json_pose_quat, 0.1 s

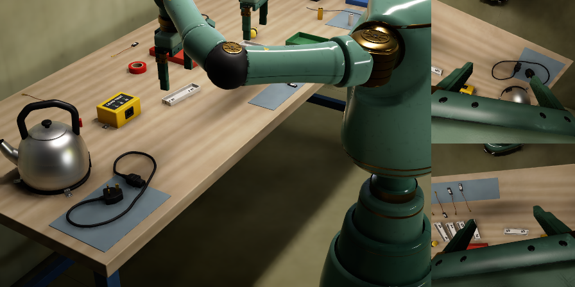R 462 -113 265, 0 0 -100, 0 100 0, 110. L 504 276 289, 0 0 -100, 0 100 0, 110. Base. Camera -213 1520 1006, 37 -75 -54, -90 -43 -2
{"right": {"position": [0.462, -0.113, 0.265], "rotation": [0.000, 0.001, -1.000, 0.000], "gripper": 0.110}, "left": {"position": [0.504, 0.276, 0.289], "rotation": [0.001, 0.001, -1.000, 0.000], "gripper": 0.110}, "base": [0.000, 0.000, 0.000]}

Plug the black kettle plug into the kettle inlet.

{"right": {"position": [0.461, -0.114, 0.265]}, "left": {"rotation": [0.000, 0.000, -1.000, 0.000]}, "base": [0.018, 0.021, -0.048]}
